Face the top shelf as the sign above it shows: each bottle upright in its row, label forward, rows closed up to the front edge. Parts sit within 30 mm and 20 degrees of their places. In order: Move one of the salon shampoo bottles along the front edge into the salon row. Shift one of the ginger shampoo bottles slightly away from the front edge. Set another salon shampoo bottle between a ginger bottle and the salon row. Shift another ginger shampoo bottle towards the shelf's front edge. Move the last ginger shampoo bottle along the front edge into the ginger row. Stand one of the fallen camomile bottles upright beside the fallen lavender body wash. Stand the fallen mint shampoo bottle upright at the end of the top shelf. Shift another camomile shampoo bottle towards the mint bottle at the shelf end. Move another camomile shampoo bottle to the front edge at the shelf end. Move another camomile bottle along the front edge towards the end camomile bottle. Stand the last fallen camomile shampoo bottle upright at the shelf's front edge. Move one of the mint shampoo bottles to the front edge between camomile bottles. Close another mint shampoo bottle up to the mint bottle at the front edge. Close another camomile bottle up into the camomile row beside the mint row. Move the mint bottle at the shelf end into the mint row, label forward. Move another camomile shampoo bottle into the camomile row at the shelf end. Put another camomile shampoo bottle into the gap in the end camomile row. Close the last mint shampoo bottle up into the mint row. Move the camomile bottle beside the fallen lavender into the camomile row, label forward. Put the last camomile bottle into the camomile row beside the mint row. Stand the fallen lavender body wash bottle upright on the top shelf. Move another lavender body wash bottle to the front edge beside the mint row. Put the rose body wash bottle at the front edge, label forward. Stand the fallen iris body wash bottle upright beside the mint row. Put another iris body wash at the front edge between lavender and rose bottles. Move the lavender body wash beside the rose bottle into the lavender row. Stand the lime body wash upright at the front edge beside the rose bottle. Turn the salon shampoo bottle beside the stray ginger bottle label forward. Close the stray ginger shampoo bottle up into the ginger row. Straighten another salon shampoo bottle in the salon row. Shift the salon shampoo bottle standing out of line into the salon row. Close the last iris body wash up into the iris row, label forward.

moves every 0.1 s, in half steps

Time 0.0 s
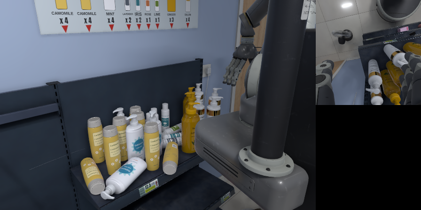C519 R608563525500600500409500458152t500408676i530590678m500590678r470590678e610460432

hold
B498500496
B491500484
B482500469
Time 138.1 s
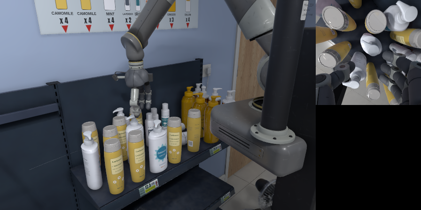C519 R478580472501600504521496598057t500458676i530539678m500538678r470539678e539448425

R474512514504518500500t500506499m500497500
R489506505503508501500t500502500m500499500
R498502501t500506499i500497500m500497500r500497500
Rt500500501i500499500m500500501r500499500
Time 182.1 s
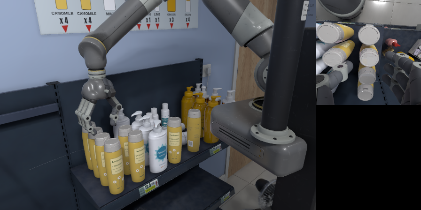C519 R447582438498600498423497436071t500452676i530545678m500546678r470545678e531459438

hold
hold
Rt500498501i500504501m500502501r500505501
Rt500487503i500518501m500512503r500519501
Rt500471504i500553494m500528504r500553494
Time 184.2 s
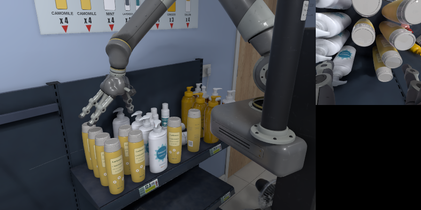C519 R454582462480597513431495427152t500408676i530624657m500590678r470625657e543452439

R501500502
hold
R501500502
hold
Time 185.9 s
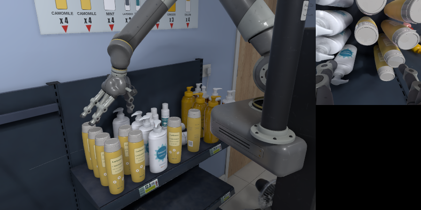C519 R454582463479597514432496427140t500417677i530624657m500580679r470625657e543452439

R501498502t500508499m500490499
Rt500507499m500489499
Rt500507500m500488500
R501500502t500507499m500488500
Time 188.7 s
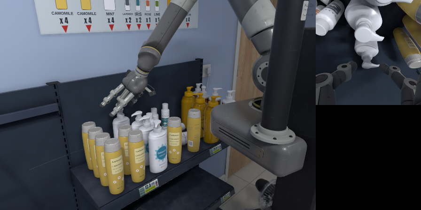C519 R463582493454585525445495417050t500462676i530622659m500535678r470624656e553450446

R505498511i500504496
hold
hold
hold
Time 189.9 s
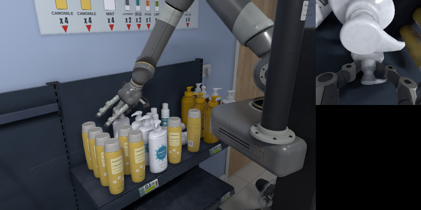C519 R455596498454585527444495417031t500472676i530624657m500526679r470624656e538459448

Rt500508497i500497502m500485494r500499502
Rt500517493i500493506m500468486r500496503
Rt500524488i500492506m500454477r500493506
R499498498i500492506m500457479r500492506
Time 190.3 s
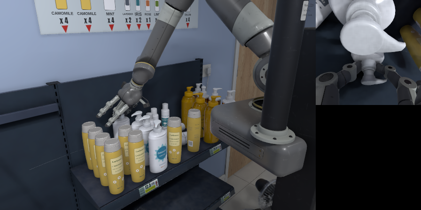C519 R455597498454585527444495417027t500474675i530617663m500525678r470620661e538459448

R499498498t500527488i500492506m500457478r500492506
Ri500492505m500458479r500492506
Ri500492505r500492505
Ri500492505r500492505
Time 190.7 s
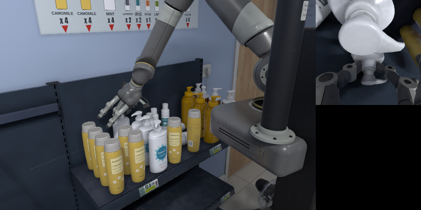C519 R455597498454585527444495417027t500474675i530608669m500525678r470610668e538459447

Ri500492504r500492505
Ri500492504m500457479r500492504
R500492500i500493504r500492504
R500484500r500493504
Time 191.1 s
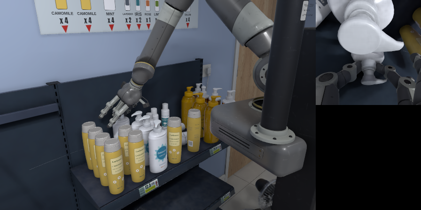C519 R455596498454585527444495417027t500474675i530599674m500525678r470600673e538459448

R501472502i500496503
R502468499i500496502r500495503
R504474498
hold
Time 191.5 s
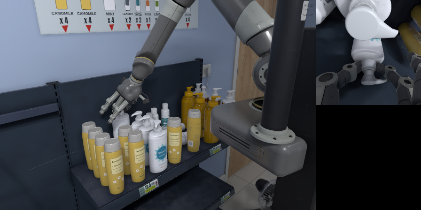C519 R455591498454585527444495418027t500474675i530594676m500525678r470595676e542457448

hold
hold
hold
hold
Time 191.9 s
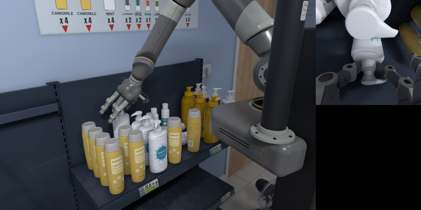C519 R455591498454585527444495417027t500474675i530594676m500525678r470595676e542457448

hold
hold
R504494498
R515490500
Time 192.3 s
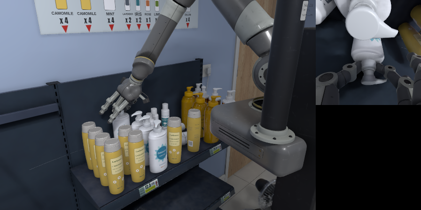C519 R455591498454585527444495417027t500474675i530594676m500525678r470595676e542457448

R529488500
R545496501500498500500
R551504501
R544512500500498500500
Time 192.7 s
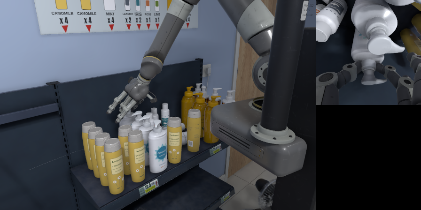C519 R463591498453585526444495417027t500474675i530594676m500525678r470595676e547454448

R531516497
R517520494
R507522497t500520492m500467485
R504512498t500507498m500488497
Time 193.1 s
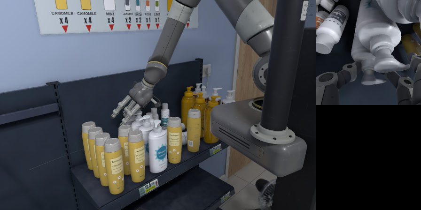C519 R467597498453584526445495417028t500474675i530594676m500525678r470595676e544455448

R503502501t500499500m500501500
Rt500498500m500502500
Rt500497500m500502500
Rt500496500m500503500
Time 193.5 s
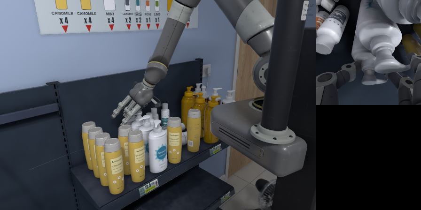C519 R468597498453584526445495417034t500471675i530594676m500529679r470595676e544455447

R502500499t500493500i500515492m500506499r500515492
Ri500520489m500506499r500520489
Ri500520488m500503499r500520488
Ri500515489m500501500r500515489
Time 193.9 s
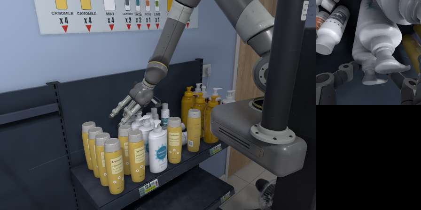C519 R468597498453585526445495417045t500465676i530614665m500534678r470615665e544455447

Ri500511491r500510491
Ri500508494r500507494
hold
Rr500503498
R501500502
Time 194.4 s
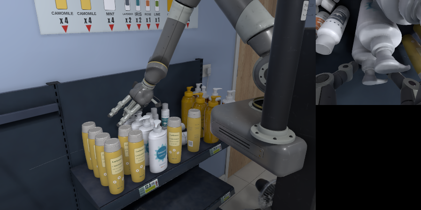C519 R468597498453585526445495417046t500465676i530624657m500534678r470624657e544455447

hold
hold
Ri500500499
hold
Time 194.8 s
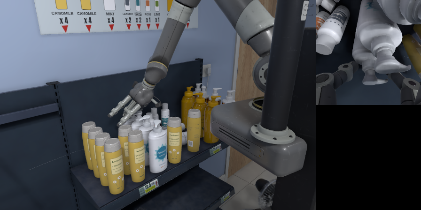C519 R468597498453585526445495417046t500465676i530623658m500534678r470625657e544455448

Ri500501499
hold
hold
R507488497
R512478492500502500500
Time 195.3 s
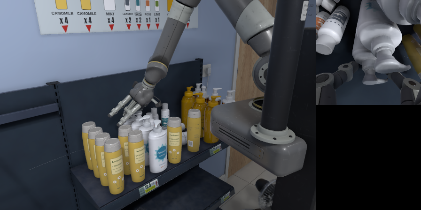C519 R468596498453585526445495417046t500465676i530625657m500534678r470625657e545455447

R517476490500506500500
R517478490500508500500
R511482495
R506484499
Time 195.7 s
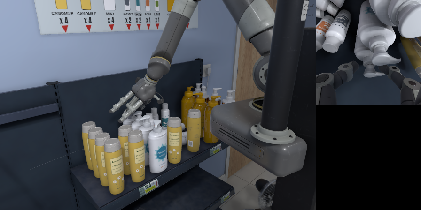C519 R472591496454584528442495419046t500465676i530625657m500534678r470625657e548451443

R508486498499496498500
R505486496500492500500
R504490498500494500500
hold
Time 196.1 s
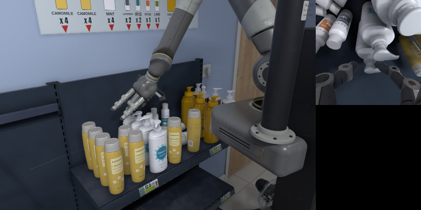C519 R473588495454585526445495417046t500465676i530625657m500534678r470625657e553449445

hold
hold
Rt500499500
Rt500491503i500495504m500508503r500495504
Rt500473506i500485512m500526505r500486511
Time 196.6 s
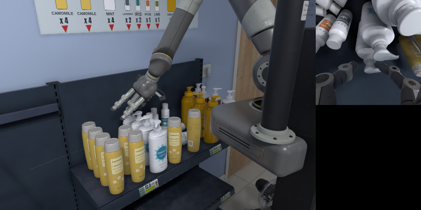C519 R473588495454585526445495417049t500463676i530624658m500536679r470624658e553449445

Rt500455503i500474517m500538503r500478515
Rt500453498i500472517m500546497r500474516
Ri500480510r500479511
Rm500518496r500487506
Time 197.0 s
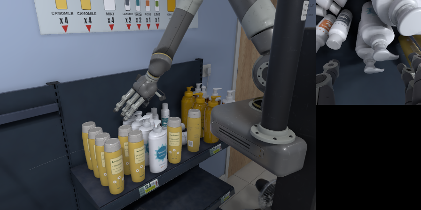C519 R473588495454585526445495417146t500415679i530595676m500584680r470596676e553450445

Rt500490496
Rt500495498
R502498499t500497499
R514490496497502497500
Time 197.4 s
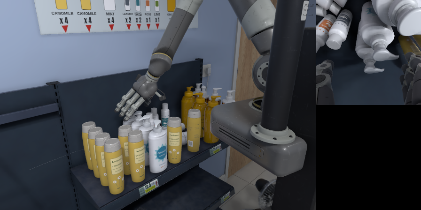C519 R473588495454585526445495417152t500407676i530591678m500590678r470591678e553449445

R527482492493504494500
R540476497490506493500e570492527
R546474499488506492500e571492525
R548474500487506491500e563492513
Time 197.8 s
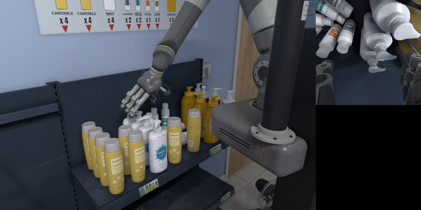C519 R480584494458588523441493419152t500407676i530591678m500590678r470591678e566447449

R548476500487506491500t500505500i500494501m500495500r500495500e552492503
R545482501490506492500t500512500i500487501m500488500r500488500e542494500
R544486504491506491500i500488500r500488499
R545492506491506491500t500509499i500490499m500490499r500489499
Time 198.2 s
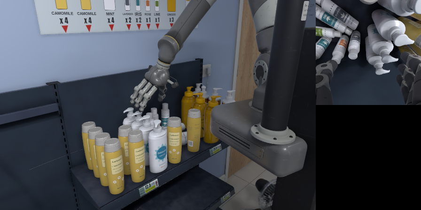C519 R491579494466592517437491423139t500417677i530579679m500579679r470579678e576445449

R542496505492506493500t500507499i500490499m500490499r500489500
R544498504492504493500t500507500i500489500m500489500r500487501
R543500502494504492500t500507499i500488500m500488500r500487500
R543504502496504491500t500507499i500487500m500488500r500488500
